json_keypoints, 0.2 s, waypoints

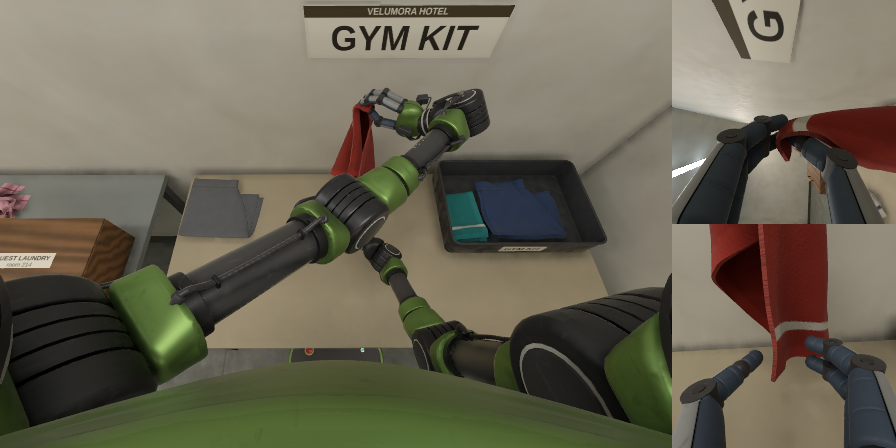R 597 -74 158, 98 5 -18, 5 -100 0, 46, tips 0 -32 145, 12 31 147, -12 31 147. L 667 -79 530, 51 86 0, 0 0 -100, 0, tips 0 6 145, 12 -4 146, -12 -5 147. Base. Head 0 64. Camera 97 -2 1028, 44 0 -90, 0 -100 0
{"right": {"points": [478.8, -79.3, 179.4, 595.2, -40.9, 157.8, 598.3, -106.7, 158.0], "thumb": [0.0, -32.0, 145.3], "index": [11.5, 30.9, 146.7], "middle": [-11.5, 30.9, 146.5]}, "left": {"points": [606.2, -182.5, 529.6, 666.9, -78.9, 519.6, 667.0, -79.0, 539.6], "thumb": [0.0, 6.3, 144.8], "index": [11.5, -4.2, 146.3], "middle": [-11.5, -5.0, 147.4]}, "base": [0.0, 0.0, 0.000], "head": [-0.001, 1.117]}

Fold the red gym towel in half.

{"right": {"points": [483.0, -78.8, 179.2, 599.9, -41.8, 158.2, 602.2, -107.6, 158.0], "thumb": [0.0, -32.2, 145.1], "index": [11.5, 31.2, 146.9], "middle": [-11.5, 31.5, 146.5]}, "left": {"points": [605.7, -182.7, 529.8, 666.3, -79.1, 519.7, 666.3, -79.2, 540.0], "thumb": [0.0, -24.1, 125.1], "index": [11.5, 20.1, 132.2], "middle": [-11.5, 21.9, 132.0]}}
